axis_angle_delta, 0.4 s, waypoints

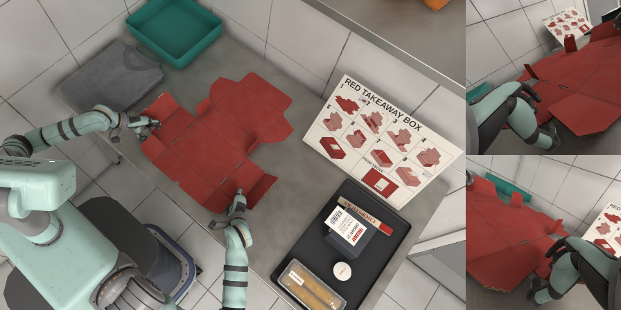R 444 -193 19, 9 39 -92, 94 28 21, 28, tips 13 11 90, 13 67 91, 5 36 62. L 446 208 19, 9 -39 -92, -94 28 -21, 29, tips 13 -11 90, 13 -68 91, 5 -37 63. Base. Camera 188 -396 1185, 31 25 -92, 65 -76 1

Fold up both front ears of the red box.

right position: 0.1 2.2 -0.1; rotation: 0.84 0.31 -0.44 2.3; thumb: 0.0 0.0 0.0; index: 0.0 0.0 0.0; middle: 0.0 0.0 0.0
left position: 0.1 -2.2 -0.1; rotation: -0.89 0.19 0.41 2.5; gripper: 2.9; thumb: 0.0 0.0 0.0; index: 0.0 0.1 0.0; middle: 0.0 0.0 -0.1
base: 0.0 0.0 0.0
